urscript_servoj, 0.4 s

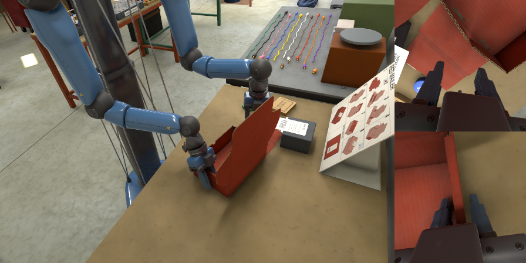R joints -30 0 85 -21 -65 32, 482 -64 26, 46 -10 -88, 3 -99 13, 31. L joints 4 5 98 2 -104 -57, 463 236 108, -1 -3 -100, -81 -59 3, 50. Torso joints 787. Base. Camera 860 -445 763, -55 50 -67, 73 68 -9
servoj([-0.5267, -0.0071, 1.4862, -0.3637, -1.1310, 0.5601]) # right
rq_move(171) # right
servoj([0.0684, 0.0920, 1.7119, 0.0306, -1.8194, -1.0008]) # left
rq_move(118) # left
set_torso([0.787])
set_base([0.000, 0.000, 0.0000])

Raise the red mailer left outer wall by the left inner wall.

servoj([-0.4561, -0.0190, 1.5190, -0.2029, -1.1037, 0.4897]) # right
rq_move(255) # right
servoj([0.1124, 0.0868, 1.6688, 0.0383, -1.7696, -0.7724]) # left
set_base([0.000, 0.000, -0.0002])
